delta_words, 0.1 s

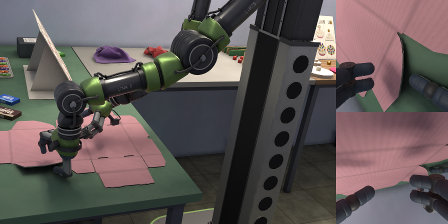R -210 606 1197, -56 63 -54, 58 -17 -79, 45, tips 0 -31 130, 12 31 130, -12 31 130. L -252 628 1052, -44 79 44, 56 62 -56, 45, tips 0 31 129, 12 -31 131, -12 -31 131. Base. Camera 650, 5 38 92, 99 -13 0

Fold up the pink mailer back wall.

R right 78 down 3 away 29 cw 3 open 1t500500500i500500500m500500500 L left 3 down 2 away 1 cw 1 tipright 1 open 1t500500500i500500501m500500501 B500500500
